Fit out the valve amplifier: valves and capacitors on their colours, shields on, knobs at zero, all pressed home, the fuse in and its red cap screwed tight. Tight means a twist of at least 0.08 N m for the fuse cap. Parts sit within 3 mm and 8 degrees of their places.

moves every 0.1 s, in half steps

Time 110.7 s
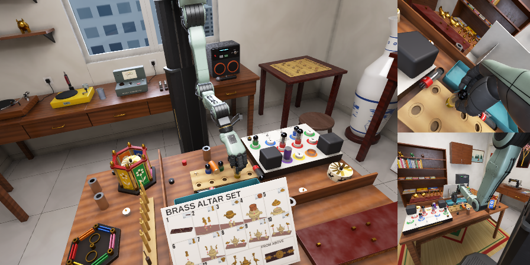C534 R528683437500600500533500406027t520534649i531580649m508579650r487548579e498636546

Rt500499500i500497501m500500501
Ri500497501
Ri500496500m500501499
Ri500494499m500500499
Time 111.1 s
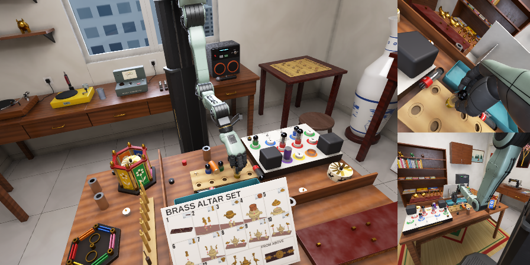C534 R528683437500600500533500406027t520532649i531577650m508580650r487548579e498636546

Rt500507499i500496499m500496499
R501504497t501517496i499493498m500492498r500500497
Rt502521494i499493497m500491497r500500496
R501502497t502521494i498491497m499491497
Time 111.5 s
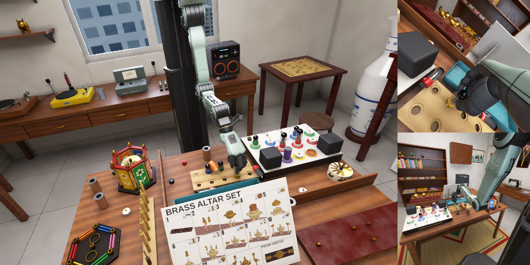C534 R528683437500600500533500406023t519535648i531576650m508578650r487548576e498636546

R501490497t503523493i498489497m499489496r500500497
R501472497t503525492i498487496m499487495r500500497
R504444498500498500500i498487496r500500497
R511424499t504528490i498485495m500485494r500501497
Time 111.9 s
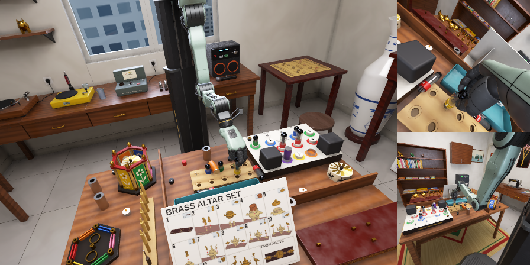C534 R529673437500600499534499406022t519536648i531575650m508578650r487548573e498636545

R529420503502494499500t504531489i497484495m500483493r500501497
R548424509502490499500t505535486i497482494m499482492r500501497
R565430511500486500500t505536485m499481491r500501497
R575438513501484502500
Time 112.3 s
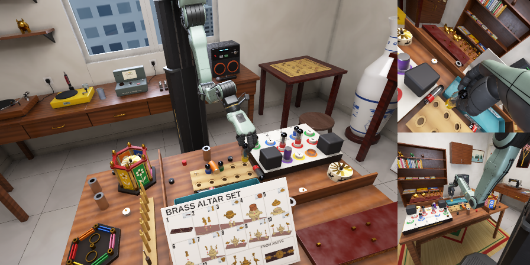C534 R540656440500600499542499409021t519537648i532575650m508578650r487550569e501634541

R580442514502484499500r500501498
R581450516502484499500
R585466516502482499500
R590482516502482499500
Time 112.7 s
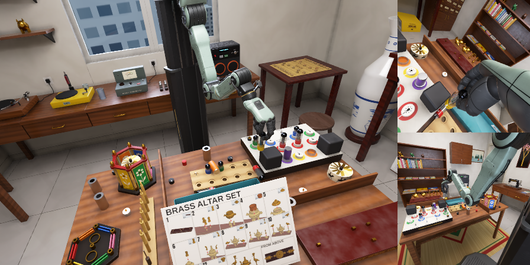C534 R559646444500600500553500415021t519537648i532575650m508578650r487551568e509631535

R593494517502480499500
R595498517499480498500
R593502518499480498500
R591500518501480497500
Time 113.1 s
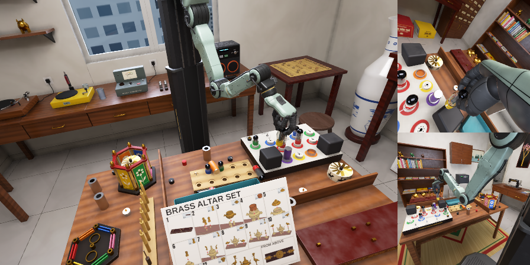C534 R582646449499600500566500425021t519537648i532575650m508578650r487551568e516628533

R588500517501480497500
R584504517501480497500
R579522517499482498500t506535486i496482493m499480490r500501500
R571544514499486498500
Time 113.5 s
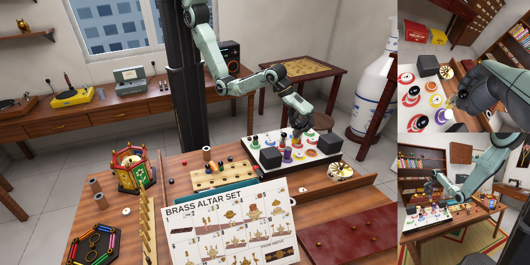C534 R601648453499600500576500435021t520537648i531575650m508578650r487551568e525624531

R555568509500490500500
R535580506500492500500
R515566503
R502542499
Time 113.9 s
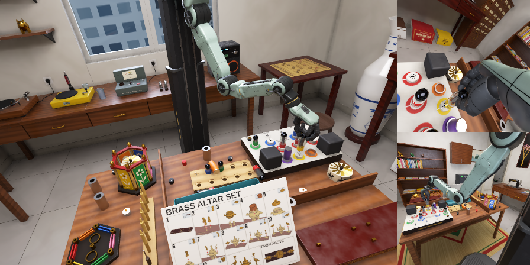C534 R608663455499600500579501439021t520537648i531575650m508578650r487552568e527624533

R499520498
Rt505532488i497483494m499481491
Rt504525491i498486495m499484493r499501499
Rt504525492i498487496m499485493
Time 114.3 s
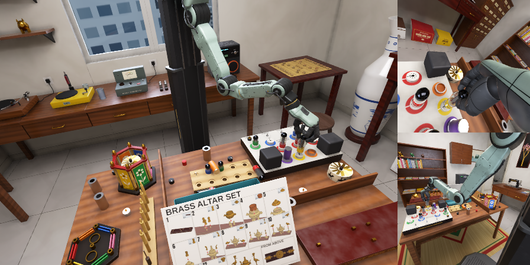C534 R609664455499600500579500439021t520536648i531575650m508577650r486552567e526625533

R496502497
Rr500499500
R495500498
R495500498
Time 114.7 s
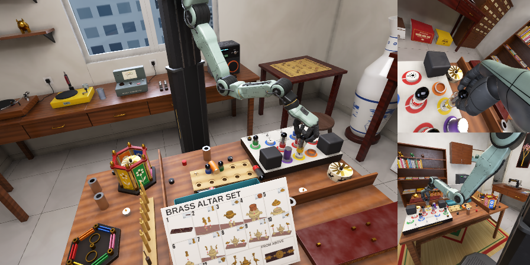C534 R608664455500600500579500439021t520536649i532575650m508577650r486552567e526625533

hold
R497502499
hold
R497502499
R497504499499500498500
R498506501496506497500
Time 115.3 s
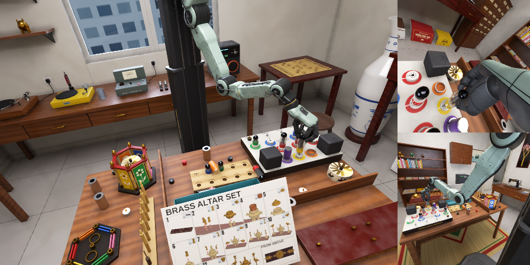C534 R608664455500600499578499438021t520536649i532575650m508577650r486551567e526625534

R498508505495510496500
R499510503
R499514498499502498500
R500518496
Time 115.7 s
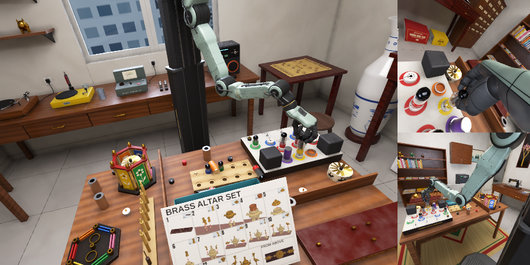C534 R608666455502600497576496435021t520536649i532575650m508577650r486551567e525627536

R498518496
R498512496
Rt503529490i497485495m500483493
Rt503532488i496483494m500482492
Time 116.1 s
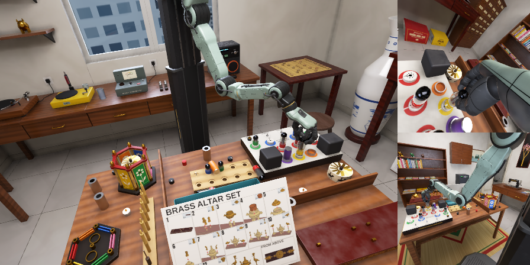C534 R608667455502600497576496435021t520536649i532575650m508577650r486551567e524627536

Rt504536486i496481493m499480491
R497510499m499480490
R496522502
R496534502i497482493
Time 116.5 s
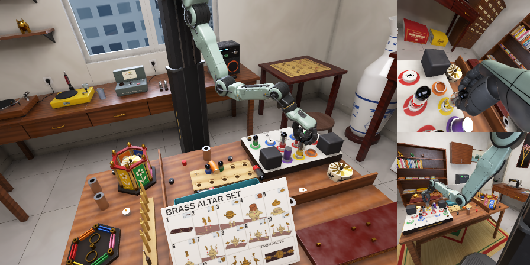C534 R608668455503600496576496435021t520536648i531575650m508577650r486551567e524627536

R496536502
R496540502t504536485m499482492
R498534501
hold
